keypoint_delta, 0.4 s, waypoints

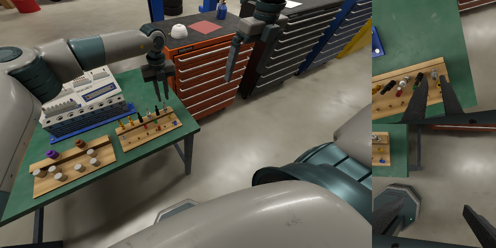R 210 295 446, 0 100 0, 92 0 39, 128. L -110 461 499, 0 100 0, 92 0 39, 26. Base. Camera 582, 0 80 59, 100 0 0

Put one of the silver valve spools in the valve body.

R500500500 L502540498 B500500500
